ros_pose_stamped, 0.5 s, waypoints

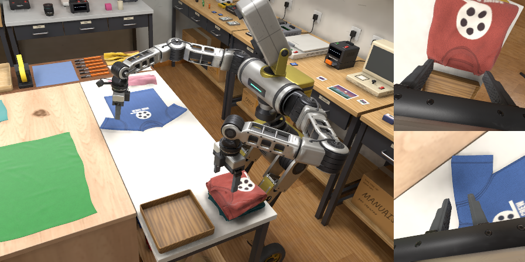R 609 -297 934, 14 0 -99, -35 -94 -5, 32. L 411 288 985, 0 0 -100, -6 100 0, 92. Base. Camera 905 962 1767, -39 -71 -58, -89 45 5
right_pose: {position: {x: 0.6088, y: -0.2970, z: 0.9344}, orientation: {x: -0.982, y: 0.178, z: -0.068, w: 0.013}}
right_gripper: {position: 0.0321}
left_pose: {position: {x: 0.4110, y: 0.2876, z: 0.9846}, orientation: {x: -0.029, y: 1.000, z: -0.001, w: 0.002}}
left_gripper: {position: 0.0922}
base: {forward: 0.0000, left: 0.0000, turn_left: 0.000}

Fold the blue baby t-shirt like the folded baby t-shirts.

right_pose: {position: {x: 0.6088, y: -0.2970, z: 0.9337}, orientation: {x: -0.982, y: 0.178, z: -0.068, w: 0.013}}
left_pose: {position: {x: 0.3945, y: 0.2578, z: 1.0041}, orientation: {x: -0.053, y: 0.999, z: -0.001, w: 0.001}}
left_gripper: {position: 0.0763}
